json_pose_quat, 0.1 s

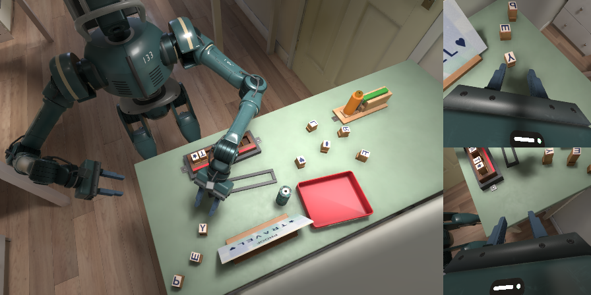R 453 -178 139, 19 64 -74, 96 -28 1, 45. L 620 53 96, 37 -56 -74, -83 -56 1, 45. Base. Camera 871 63 884, -48 14 -87, 39 92 -7
{"right": {"position": [0.453, -0.178, 0.139], "rotation": [0.212, -0.745, -0.563, -0.288], "gripper": 0.045}, "left": {"position": [0.620, 0.053, 0.096], "rotation": [0.171, 0.825, -0.437, 0.315], "gripper": 0.045}, "base": [0.000, 0.000, 0.000]}

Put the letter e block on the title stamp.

{"right": {"rotation": [0.213, -0.745, -0.563, -0.288]}, "left": {"position": [0.675, 0.013, 0.089], "rotation": [0.149, 0.849, -0.366, 0.352]}}
